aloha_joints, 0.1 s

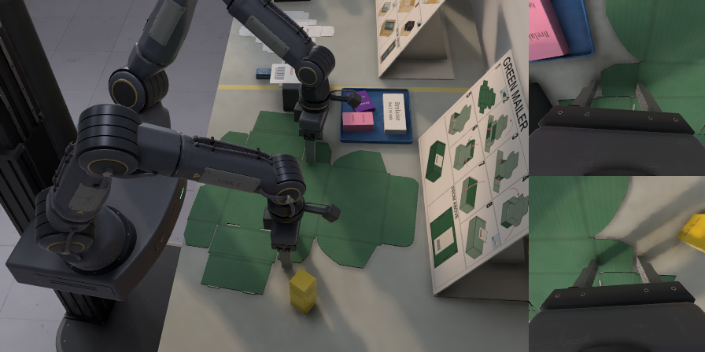R joints -18 35 -5 94 -16 55 21, 482 -111 15, 0 7 -100, 5 -100 -7, 72. L joints -10 31 -6 96 -16 56 12, 484 178 15, 0 -7 -100, -6 -100 7, 72. Torso joints 396. Base. Camera 656 -811 1039, -19 64 -74, 97 22 -6
[-0.179, 0.548, -0.097, 1.668, -0.282, 0.970, 0.202, 0.65, -0.321, 0.614, -0.093, 1.646, -0.272, 0.969, 0.361, 0.65, 0.396, 0.000, 0.000, 0.000]

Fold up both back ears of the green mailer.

[-0.182, 0.552, -0.099, 1.668, -0.281, 0.967, 0.204, 0.65, -0.324, 0.619, -0.093, 1.645, -0.271, 0.966, 0.365, 0.65, 0.394, 0.000, 0.000, 0.000]
